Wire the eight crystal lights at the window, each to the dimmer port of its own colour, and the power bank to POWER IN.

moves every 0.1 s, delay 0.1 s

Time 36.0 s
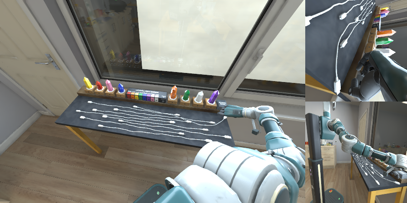C549 R625659364507580559401497516010t518530606i518565607m506544573r490540565l479540559e606597267 E465548

R495476476t501506498i501494498m500500498r500500498l500500499
R494478471t500497501i500502501m500500502r500500501l500500501
R494481472
R494485476m500500502e499502476
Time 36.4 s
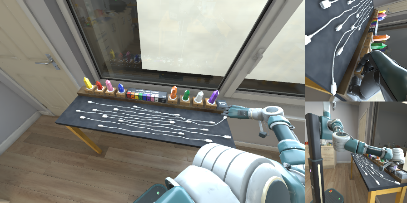C549 R624650355508580559401498516008t518530606i518564607m506543574r490540565l478539559e608595254 E465548

R495489482e495508483
R496493488e494510491
R498496495
hold
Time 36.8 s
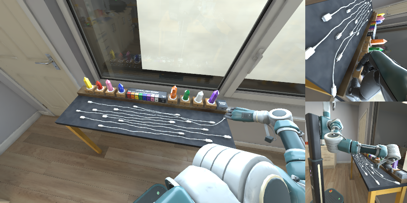C549 R623647349508580559401498516010t518529606i518565607m506543574r490540566l478539560e606598248 E465548

hold
hold
R498500500500501500500i500500501
Rt500497505i498504507
Rt500487514i497516515
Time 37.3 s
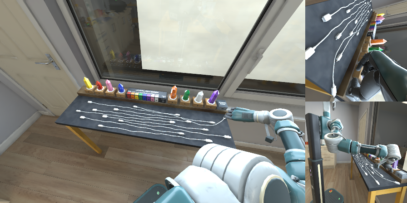C549 R623647349508580559401497517011t518529606i518565608m506543574r490540566l478539560e606598248 E465548

Rt500474518i497531516
Rt499466512i499534508
Rt499472503
Rt498485498i501509498
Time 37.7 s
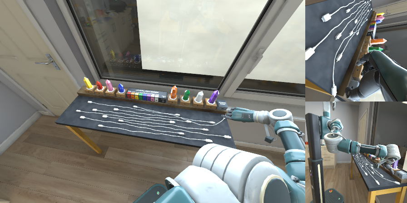C549 R623647349508580559401497517060t517497625i515601625m506543574r490540566l478539560e606598248 E465548

hold
hold
hold
R504499507t499501500i500495501
R510499514500502500500t499506501i500487502
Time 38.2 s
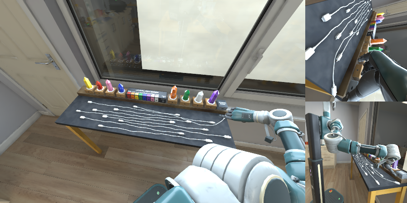C549 R624647350508580559401497517070t516488623i515604624m506543574r490540566l478539560e607598249 E465548

R512500518499508501500t500511501i500483501
R510503516497514501500t500515501i500486501
R506508513497518501500t500513500i500488500
R503514509497519501500t500512500i500488500
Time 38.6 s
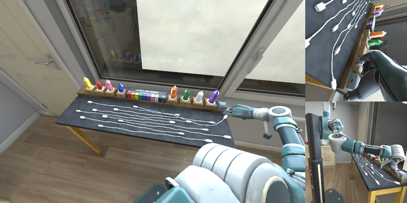C549 R628648356514582556404497529048t515502625i515587626m506543574r490540566l478539560e607598253 E465548

R501518505498518501500t500512500i500489500e497505498
R499517503498518501500t500512500i500488500
R498516502497518501500t500510500i500488500
R497515501497518501500t500509500i500494500
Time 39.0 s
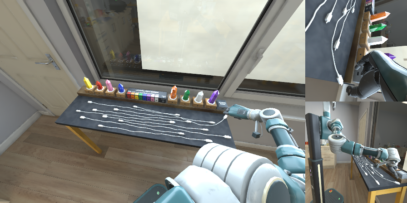C549 R629655358526584547415497553026t515516624i515572626m506543574r490540566l478539560e606599251 E465548

R497513500497518501500t500509500i500496500
R497511500498518501500t500504499i500493498m500500499
R497510501498513501500t501519494i503477492m500500497r500500498l501500498
R497511501499508501500t500503500i499500500m500501500r500500501l501500500
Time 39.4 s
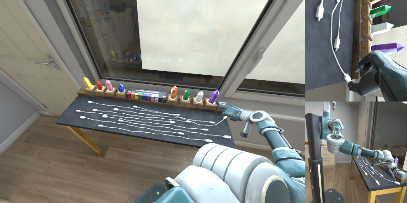C549 R629661358535587535431498572013t515526624i516563624m506543574r490540566l478539560e606599249 E465548

R498507501t501511498i501493498m500500499r500500499l500500499
Rt499494503i498512504m500500502r500500501l500500501
Ri499508502
hold
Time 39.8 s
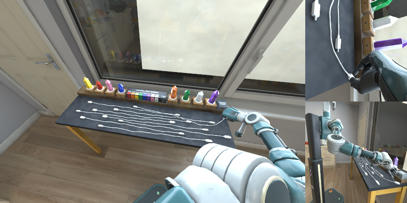C549 R629663358536587533434498575004t515532623i516560624m506544574r490540566l479539559e606599250 E465548

hold
R499500500
R500501502
R501503504
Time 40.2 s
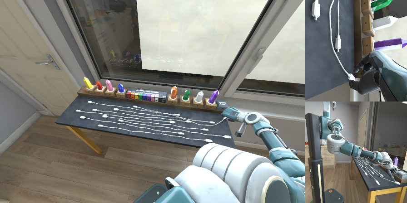C549 R629663358536587533434498575011t515528625i515565625m506544575r490540566l479539560e605600250 E465548

R502503505
R501503504499499500500
R501502504
R501502504500499499500
